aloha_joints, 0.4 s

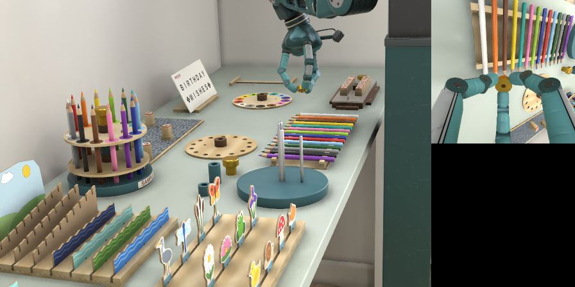R joints 43 -23 118 -21 -110 -115, 140 -42 92, -10 53 -84, 52 75 41, 20, tips 0 -17 152, 16 9 152, -17 10 152. Torso joints 839. Base. Camera -179 1640 515, 30 -90 -31, -95 -29 -6
[0.750, -0.398, 2.064, -0.361, -1.915, -2.009, 0.14, 0.000, -0.017, 0.152, 0.016, 0.009, 0.152, -0.017, 0.010, 0.152, 0.839, 0.000, 0.000, 0.000]

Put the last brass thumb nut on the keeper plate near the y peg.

[1.151, -0.545, 2.148, -0.511, -1.339, -2.185, 0.04, 0.000, -0.008, 0.149, 0.007, 0.003, 0.148, -0.008, 0.004, 0.147, 0.839, 0.000, 0.000, 0.000]
